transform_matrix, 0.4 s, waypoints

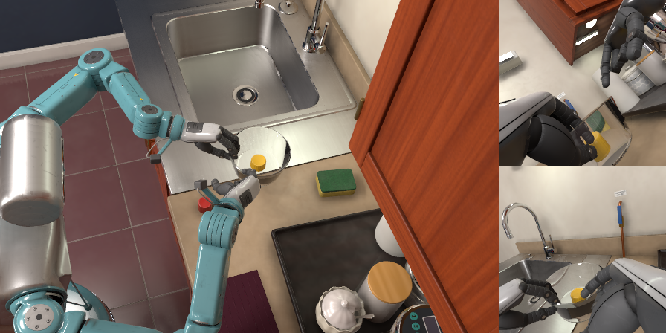R 606 -33 155, -9 79 -60, 99 12 1, 40, tips 15 9 124, 15 84 126, 6 44 74. L 638 64 100, 62 -34 -71, -66 27 -70, 0, tips 15 -40 124, 21 -57 124, 4 -53 125. Camera 352 -705 1266, 23 51 -83, 95 -31 7
right matrix: -0.078 0.993 -0.091 0.606 0.598 0.120 0.792 -0.033 0.798 0.007 -0.603 0.155; gripper: 0.040; thumb: 0.015 0.009 0.124; index: 0.015 0.084 0.126; middle: 0.006 0.044 0.074
left matrix: -0.426 -0.663 0.616 0.638 -0.903 0.265 -0.339 0.064 0.061 -0.700 -0.711 0.100; gripper: 0.000; thumb: 0.015 -0.040 0.124; index: 0.021 -0.057 0.124; middle: 0.004 -0.053 0.125

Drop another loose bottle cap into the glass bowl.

right matrix: -0.005 1.000 -0.010 0.559 0.626 0.011 0.780 -0.062 0.780 -0.002 -0.626 0.088
left matrix: -0.426 -0.656 0.623 0.638 -0.903 0.263 -0.340 0.064 0.060 -0.707 -0.705 0.102; thumb: 0.016 -0.056 0.118; index: 0.021 -0.050 0.122; middle: 0.005 -0.045 0.120
